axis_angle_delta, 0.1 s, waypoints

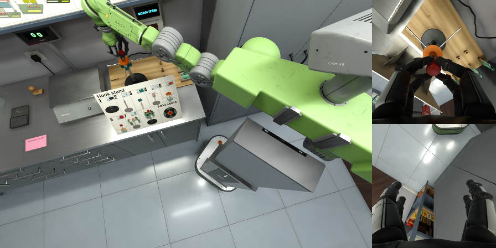R 578 -210 143, 0 0 -100, 0 100 0, 126, tips 18 -74 147, 18 74 147, -18 74 147, -18 -74 147. L -19 811 317, 0 -1 -100, 99 10 0, 6, tips 18 11 147, 18 -11 146, -18 -10 146, -18 10 146. Base. Camera -322 165 1032, 24 20 -95, 58 -81 -2

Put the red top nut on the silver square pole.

right position: 0.0 0.0 -0.1; rotation: 0.42 -0.90 0.10 0.1
left position: -0.6 0.8 -1.4; rotation: 0.88 0.47 -0.07 1.1; gripper: 0.7; thumb: 0.0 0.0 0.0; index: 0.0 0.0 0.0; middle: 0.0 0.0 0.0; ring: 0.0 0.1 0.0
base: 0.1 0.0 0.0
